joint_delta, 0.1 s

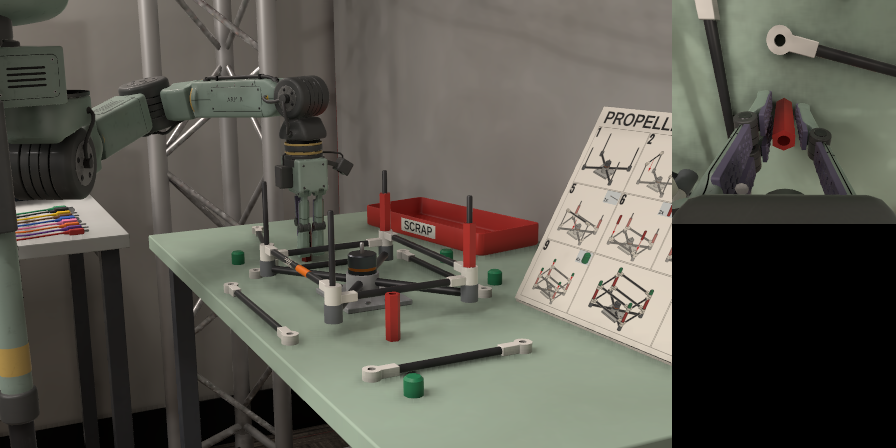R joints -46 98 82 122 -101 -92 116, 612 -109 30, 0 0 -100, 22 98 0, 23. Torso joints 578. Base. Camera -239 -1395 389, 57 80 -21, 81 -58 -3

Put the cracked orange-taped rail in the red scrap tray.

R500501499500499499500504 B500500500
